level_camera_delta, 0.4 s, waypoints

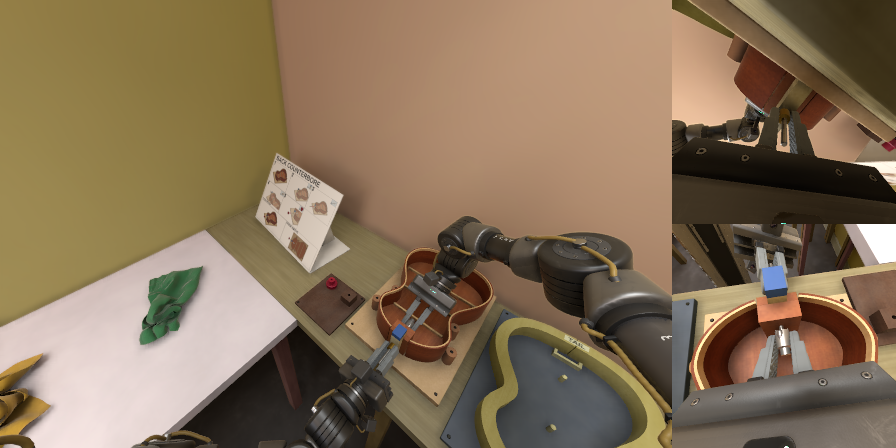R 194 621 356, -56 70 -45, -72 -14 68, 18. L 129 621 289, 69 0 73, -68 35 64, 15. Base. Camera 1540, 0 63 78, 100 0 0

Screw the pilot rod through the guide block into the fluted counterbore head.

R499500499500500500482 L500500501569500573497 B500500500
